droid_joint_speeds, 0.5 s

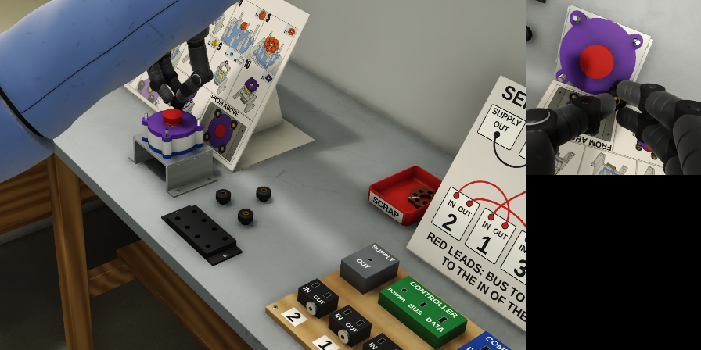R joints 123 20 -112 115 -68 24 83, 654 2 134, 1 1 -100, -17 98 0, 0, tips 0 -9 174, 15 12 178, -15 14 178. Torso joints 546. Camera -159 -977 832, 60 57 -56, 71 -70 5

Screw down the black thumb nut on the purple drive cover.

[-0.11, 0.04, 0.14, 0.00, -0.13, -0.05, 1.83, 1.00, 0.000, -0.006, 0.003, 0.000, 0.004, 0.000, 0.000, 0.004, 0.001, 0.002]
